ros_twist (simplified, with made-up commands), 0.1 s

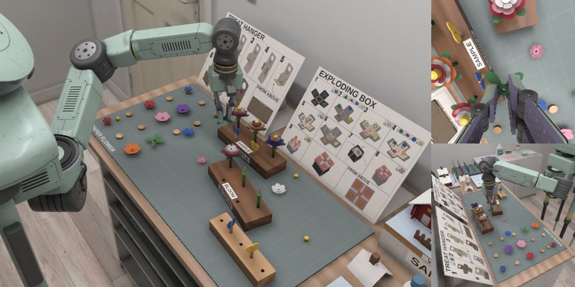R 726 40 148, 0 1 -100, -91 41 0, 12. Base. Camera 78 -826 955, 44 62 -65, 82 -57 1

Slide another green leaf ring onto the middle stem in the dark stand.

twist: {linear: {x: -0.076, y: -0.209, z: 0.035}, angular: {x: 0.06, y: -0.04, z: 0.26}}
gripper: {position: 0.010}
cmd_vel: {linear: {x: 0.000, y: 0.000}, angular: {z: 0.00}}
